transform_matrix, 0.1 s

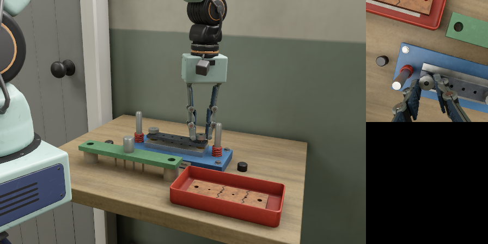R 485 -58 83, 0 0 -100, -75 66 0, 27. Base. Camera -134 -499 355, 74 59 -31, 63 -77 3
matrix: -0.660 -0.752 -0.001 0.485 -0.752 0.660 -0.002 -0.058 0.002 -0.001 -1.000 0.083; gripper: 0.027
base: 0.000 0.000 0.000

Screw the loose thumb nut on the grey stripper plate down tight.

matrix: -0.415 -0.910 0.000 0.484 -0.910 0.415 -0.003 -0.058 0.003 -0.001 -1.000 0.084; gripper: 0.039
